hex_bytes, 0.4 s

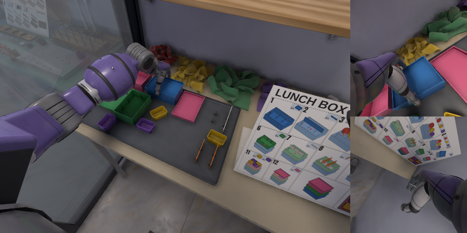R 327 286 -8, -9 55 -83, 68 64 36, 46, tips 15 16 124, 21 78 125, 4 78 125, -12 79 122. L -49 504 540, 0 100 0, -43 1 -90, 67, tips 15 10 124, 15 -100 125, 7 -45 62, -11 -44 55. Base. Head 24 54. Camera 566, 0 81 59, 100 0 0

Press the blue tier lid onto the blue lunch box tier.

8008008008008008008538008008008008008008008008008008008007FF8057CF80080080075880E7F180A800800800800800800800800800800800800800800
